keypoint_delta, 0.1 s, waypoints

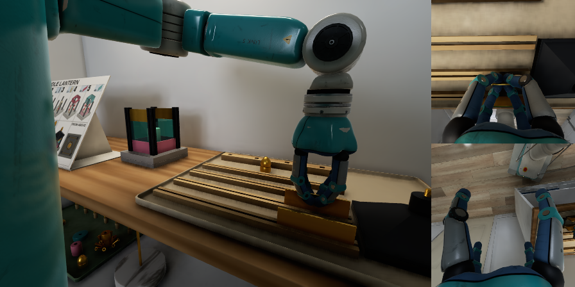R 369 -65 -113, 0 100 0, -15 0 99, 126, tips 0 -73 123, 72 0 123, 0 72 123, -72 0 123. L 155 145 278, -1 100 0, 96 1 27, 4, tips 0 9 123, 9 0 123, 0 -8 123, -8 0 123. Base. Head 51 12. Camera 985, 0 21 98, 100 0 0

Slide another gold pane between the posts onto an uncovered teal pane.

R499500500502499499500500499 L499487500497501499505501502t500490494i484500490m500516489r516500490 B500500500 E499500
